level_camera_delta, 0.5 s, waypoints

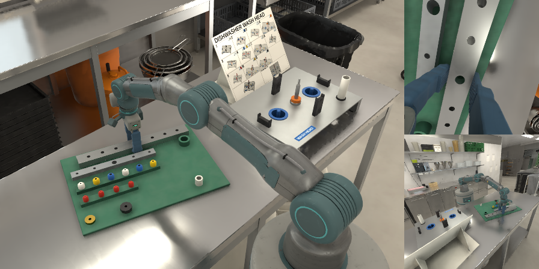R -253 1015 1174, -2 100 5, -44 -6 90, 44. Base. Camera 1041, 0 64 77, 100 -1 0

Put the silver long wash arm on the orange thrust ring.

R500486500500500500490 B500500500
